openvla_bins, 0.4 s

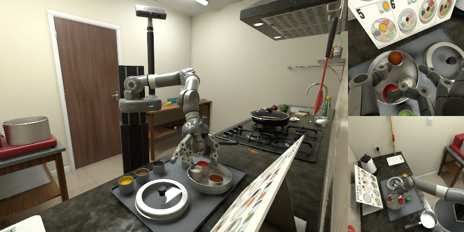R 111 178 651, 16 91 -39, -96 5 -29, 68, tips 0 -47 176, 30 126 155, 0 44 178, -30 -25 119. Camera 419, 0 -98 -22

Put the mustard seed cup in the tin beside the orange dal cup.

66 121 159 123 122 124 112 128 128 128 128 128 128 128 128 128 128 128 128
